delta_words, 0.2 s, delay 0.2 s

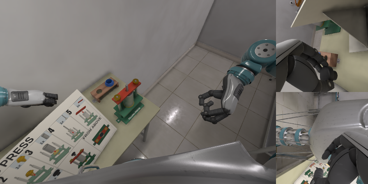R 208 370 184, -66 75 7, -17 -5 -98, 13, tips 17 27 106, 17 67 108, 6 43 74. L -380 438 252, -11 91 39, -96 0 -28, 28, tips 14 -24 124, 24 -68 126, 6 -67 125. Base. Camera 623, 0 82 57, 100 0 0

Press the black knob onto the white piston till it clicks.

R right 0 open 1t499500500i500500500m500500500 L right 51 up 87 away 19 cw 7 close 15t505462485i497521493m499517493 B500500500
